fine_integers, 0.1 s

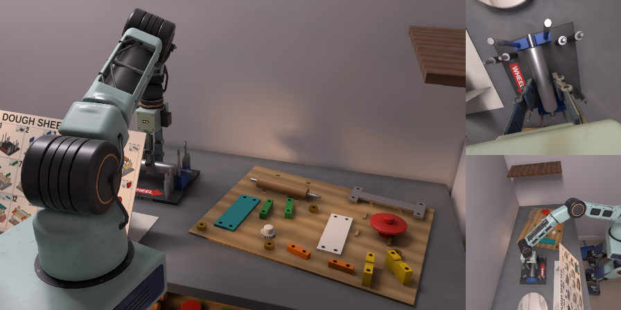R 602 300 871, 0 1 -100, 97 22 0, 45. Base. Camera -392 -474 1509, 80 41 -44, 47 -88 2
60234,29961,87086,-19552,-24536,-107,4466,0,0,0

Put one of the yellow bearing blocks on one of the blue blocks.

60245,29951,87109,-19549,-24537,-95,4470,-24,17,0
